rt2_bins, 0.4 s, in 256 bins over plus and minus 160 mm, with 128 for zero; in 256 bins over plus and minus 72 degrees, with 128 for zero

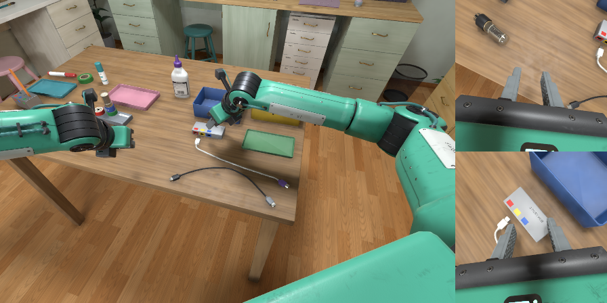R 704 -183 72, 51 24 -83, 43 -90 0, 49. L 651 98 109, 55 -18 -81, -29 -96 1, 32. Camera 131 -26 577, 64 -22 -74, -32 -95 0

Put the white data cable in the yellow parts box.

0 124 147 128 128 128 100 155 121 179 141 129 128 138 181
